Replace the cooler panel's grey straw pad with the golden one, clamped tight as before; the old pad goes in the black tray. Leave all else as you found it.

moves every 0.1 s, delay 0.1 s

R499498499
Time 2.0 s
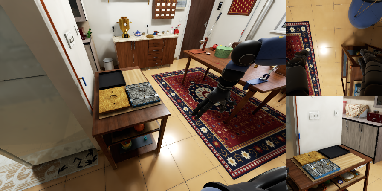C540 R600622355500600500402500479152t500408677i515590678m485590678e678504287

B503502504
B510507513
B520513525
B530520537
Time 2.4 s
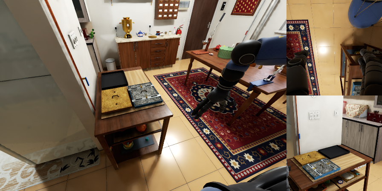C540 R599621355500600500402500479152t500408677i515590678m485590678e678504286

B538526548
B544531557
B548534563
R499499499 B551536567
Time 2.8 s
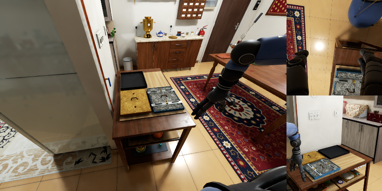C540 R599621355500600500402500479152t500408677i515590678m485590678e681503281

B552537568
B550536566
B548535563
B543531556
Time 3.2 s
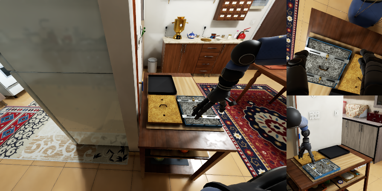C540 R600622354500600500402500479152t500408677i515590678m485590678e681503280

B536525547
B527518535
B518512523
B508505510
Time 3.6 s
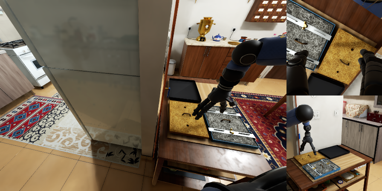C540 R601621354501600500402500479152t500408677i515590678m485590678e680504283

hold
hold
hold
hold
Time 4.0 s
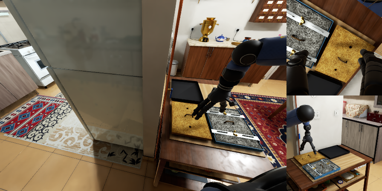C540 R600621355500600500402500479152t500408677i515590678m485590678e678504287

hold
hold
hold
hold
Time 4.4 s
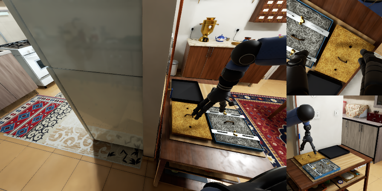C540 R600622355500600500402500479152t500408677i515590678m485590678e678504287

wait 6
R499499499
hold
R501499498500499500500t500507500i500493500m500493500
R505498496500496500500t500512500i500488500m500488500e503500491
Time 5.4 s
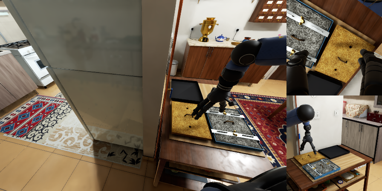C540 R600622355500600500402500479152t500408677i515590678m485590678e678504287

R510498492500491500500t500511500i500489500m500489500e502492484
R517498488500486500500t500509499i500490499m500490499e500483477
R523499485500482500500t500507499i500489499m500489499e496471470
R530499482500478500500t500506500i500489500m500489500e488456464
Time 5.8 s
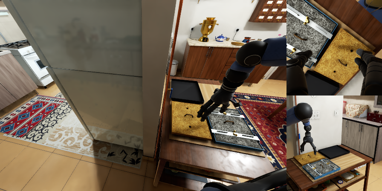C540 R605622352500600500406500466133t500421677i515577678m485577678e678499281

R536498479501474500500t500506500i500488500m500488500e487459458
R540497476501471500500t500507500i500487500m500487500e493473455
R541498475500470500500t500508500i500488500m500488500
R541500476500470500500t500508500i500488500m500488500
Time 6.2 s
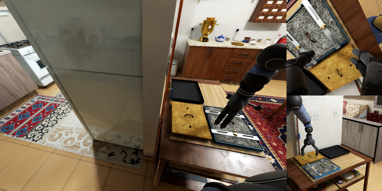C540 R621622343500600500426500433110t500429677i515562678m485562678e674483263

R540502477500470499500t500509500i500489500m500489500
R533506480500474499500t500509500i500495500m500495500
R527511484500479499500t500509500i500496500m500496500
R520516488500485500500t500510500
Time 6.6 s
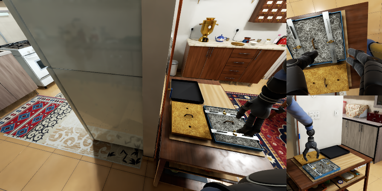C540 R638623334500600500461500408087t500440677i515549678m485549678e672478248

R513519492500490500500t500498500i500499500m500499500
R507522494500494499500t500506500i500493500m500493500
R503522496500496499500t500504500i500499500m500499500
R501517498t500505500
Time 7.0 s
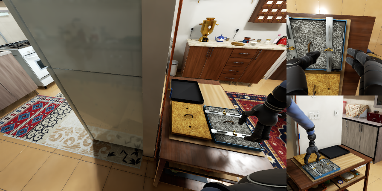C540 R645632330499600500478500403080t500445677i515547678m485547678e673480247

R499510499t500502500i500500499m500500499
R499504499t500501500i500502500m500502500
Rm500501500
Rt500501500
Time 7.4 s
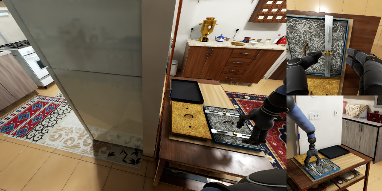C540 R645638330500600500479500402073t500450677i515546678m485546678e675484250

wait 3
R498498499
R498497499
hold
hold
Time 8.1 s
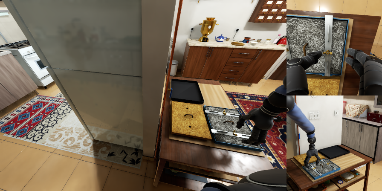C540 R645638330500600500479500402074t500451677i515548678m485547678e675484250

hold
R503503492
R506508485
R506511485501500500500
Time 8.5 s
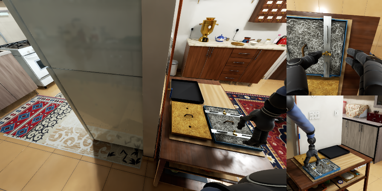C540 R646639327500600499479499402074t500451677i515548678m485547678e675484249

R505512488
R501511495
R497508503
R492504510
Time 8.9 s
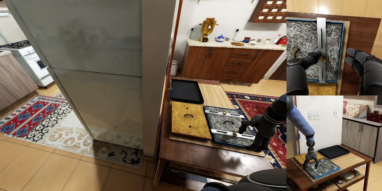C540 R647645324500600500479500402074t500451677i515548678m485547678e676485248

R488501514
R484499511
R482498506
R480498499
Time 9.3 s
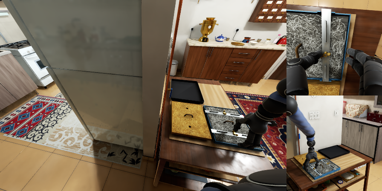C540 R642646329500600500479500402073t500451677i515548678m485547678e678489253

R481498491
R486498485
R492498481
R500498480t500503499
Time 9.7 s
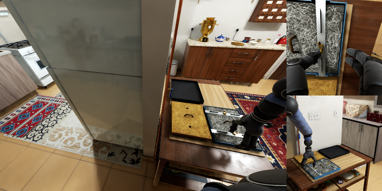C540 R636646325500600500479500402076t500449677i515548678m485547678e678490253

R507498482
R513499487t500504499
R517499492
R519499499t500503500
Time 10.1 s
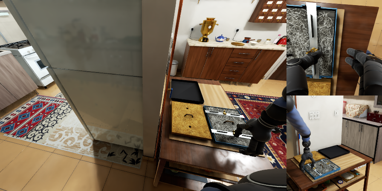C540 R639646319500600500479500402073t500451676i515548678m485547678e676486248

R518498507
R513498513t500499501
R507499517
R499499518t500496501
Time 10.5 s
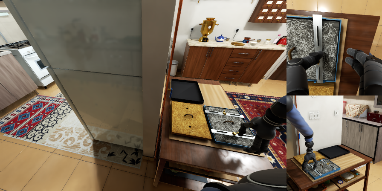C540 R646645323500600500479500402069t500455676i515548678m485547678e676485247

R492499518t500495501
R485498513t500494501
R481498507t500494500
R479498499
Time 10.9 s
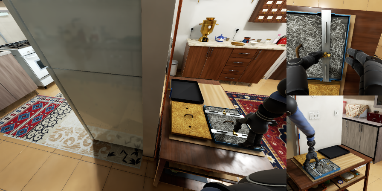C540 R643645329500600500479500402073t500451677i515548678m485547678e678489252

R480498491
R485498485
R491499482t500502500
R500499480t500504500
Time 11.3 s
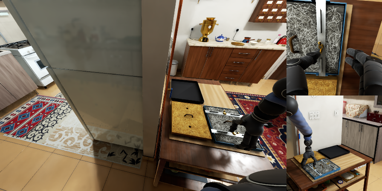C540 R636645325500600500479500402078t500446677i515548678m485547678e678490253

R507498481t500505500
R512498486t500506500
R517499492t500506500
R519499500
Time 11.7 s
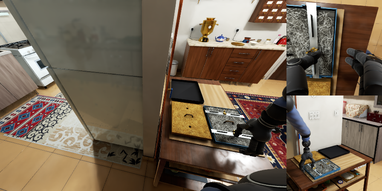C540 R639645319500600500479500402074t500450677i515548678m485547678e676485248

R518499507
R513498513
R508498517t500498500
R500499518t500497500
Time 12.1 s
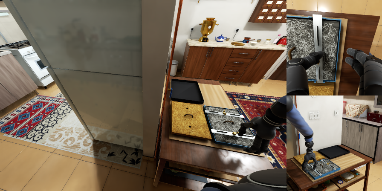C540 R646645323500600500479500402069t500455677i515548678m485547678e676485247

R492499517t500495500
R485499513
R481498507t500494500
R478498500
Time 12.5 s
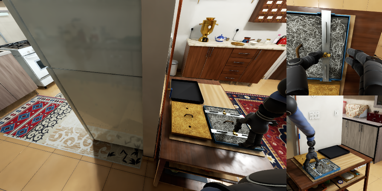C540 R643645329500600500479500402073t500452676i515548678m485547678e678489252

R480498492
R486498485
R491498481t500502500
R499499480t500503500
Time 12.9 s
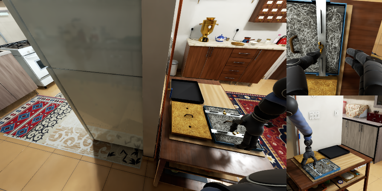C540 R636645325500600500479500402078t500447676i515548678m485547678e678490253

R505499482t500504500
R504499489t500505500
R502498495t500506500
Rt500505500
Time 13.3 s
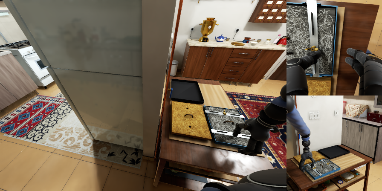C540 R637645320500600500479500402076t500449677i515548678m485547678e677486249

hold
hold
R507499497
R515499495
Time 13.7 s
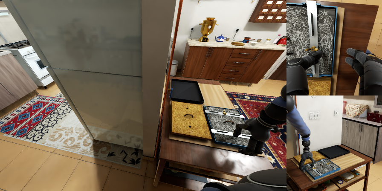C540 R637645320500600500479500402072t500453677i515548678m485547678e676486249

R519499499
R518498506t500499500
R513498512
R507499517t500497500
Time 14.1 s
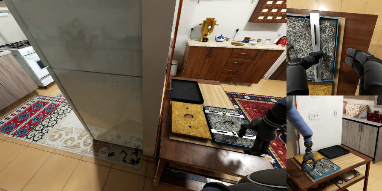C540 R645645321500600500479500402070t500455676i515548678m485547678e676484247

R499499518t500496500
R492499518t500495500
R485498513t500494500
R481498507
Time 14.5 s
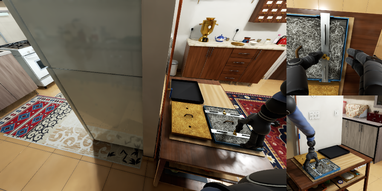C540 R645645328500600500479500402072t500453676i515548678m485547678e677488251

R479498499
R480498492
R486498486
R491499481t500502501
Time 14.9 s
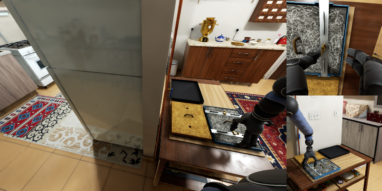C540 R637645328500600500479500402078t500447676i515548678m485547678e678490254

R499499480t500503501
R505499481t500505500
R512499486t500506500
R517498491t500506500
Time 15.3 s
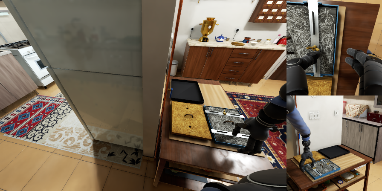C540 R637645320500600500479500402077t500448677i515548678m485547678e677487249

R519498499t500505500
R519498506
R514499513
R508499517t500498500
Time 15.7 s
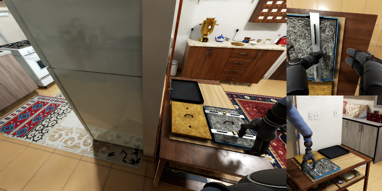C540 R645645321500600500479500402069t500455677i515548678m485547678e675484246

R500499518t500496500
R492498518t500495500
R485498513t500494500
R481498507t500494500
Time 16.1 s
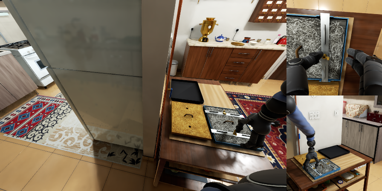C540 R645645328500600500479500402071t500454677i515548678m485547678e677488251

R480499500t500498500
R482499495
R488497500t500501500
R493496508
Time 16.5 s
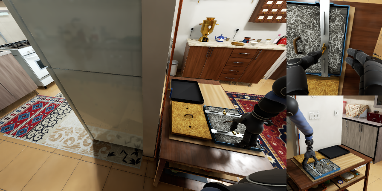C540 R637645329500600500479500402075t500450677i515548678m485547678e678490254

R499497510
R504498506t500504496i500496495m500495493
R508498505t500509490i500488484m500487482
R510497505t500512484i500487483
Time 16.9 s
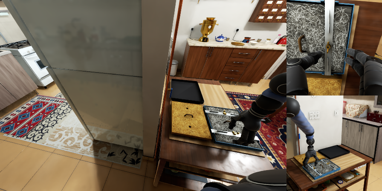C540 R637644332500600500479500402068t500453675i515545675m485543674e679492256

R510498506t500512486i500489488m500490489
R509499506t500509491i500490495m500490497
R508499505i500490499m500488500
R506498503t500503499i500489499m500489500
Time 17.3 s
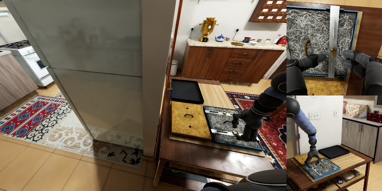C540 R642644335500600500479500402038t500468659i515529660m485529660e679492256

R503498501t500504500i500495500m500495500
Rt500505501i500495500m500497500
Rt500506500
Rt500505500
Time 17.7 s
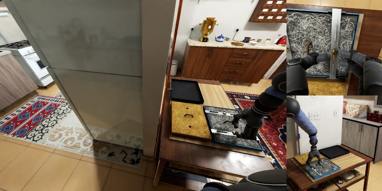C540 R644644336500600500479500402026t500472659i515521660m485521660e679492256

Rt500505500
R499499499t500499500
R499503500500502500500t500501499i500498499m500498499
R500508500500503500500t500502500i500500499m500499500
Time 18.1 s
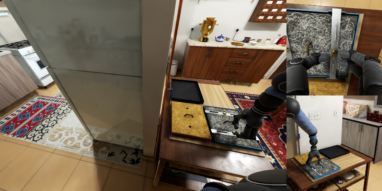C540 R643644336500600500479500402021t500476659i515520660m485520660e679492256

R500511500500503500500t500503499i500499499m500498499
R499512500t500504499i500498499m500497499
R499511499500501500500t500501500i500501501m500501500
R499508499
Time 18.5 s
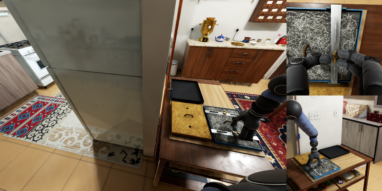C540 R644650337500600500475500403016t500479658i515518659m485518660e681496259

R499503499
Rm500501500
hold
Rt500504500i500496500m500496500
Rt500505500i500495500m500495500
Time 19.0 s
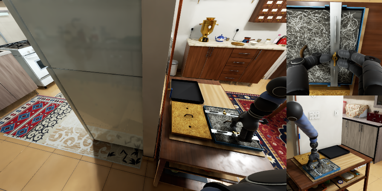C540 R644652337500600500475500403018t500479658i515520660m485520660e681498260

Ri500495500
Rt500503500i500495500m500495500
Rt500503500i500495500m500495500
Rt500503500i500495500m500495500
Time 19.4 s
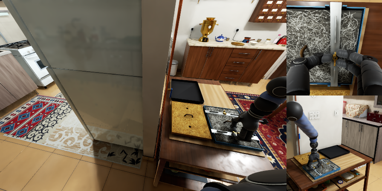C540 R644652337500600500475500403008t500484658i515514660m485515660e681498260

Rt500499500i500499500m500500499
Rt500501498i500499498m500499498
Rt500503497i500498497m500498498
Ri500497498
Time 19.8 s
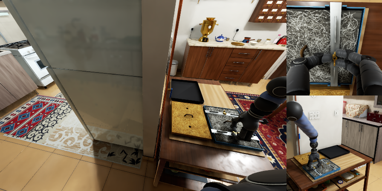C540 R644651337500600500475500403007t500483659i515512661m485513660e681498260

Rt500504498m500496499
Ri500497499
Rt500504499
hold
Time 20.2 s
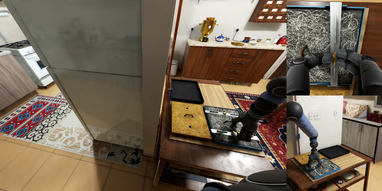C540 R644652337500600500475500403005t500485657i515512660m485512660e681498260

Ri500496499
R499498499
R499494499
R500488500
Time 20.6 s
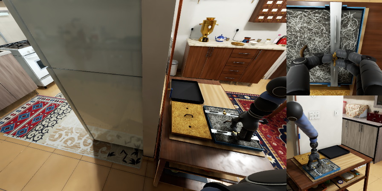C540 R644652337500600500475500403005t500485658i515512660m485513660e681498260

R501481502
R503478507
R510483519
R516491533500499500500
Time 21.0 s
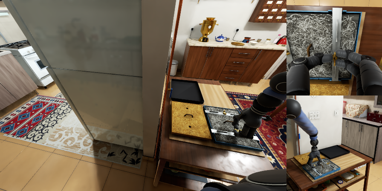C540 R644645338500600500475500403005t500485658i515512660m485513660e680494258

R523497545
R526499553
R527499555500499499500
R526498553
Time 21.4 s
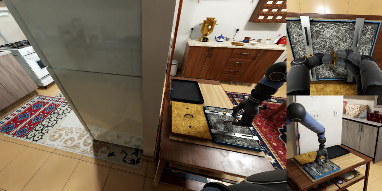C540 R654643357499600500476499403005t500485658i515512660m485513660e682501267

R522498544e503526528
R517498535e501521523
R515497531502499499500e503529520
R514498529e504529516
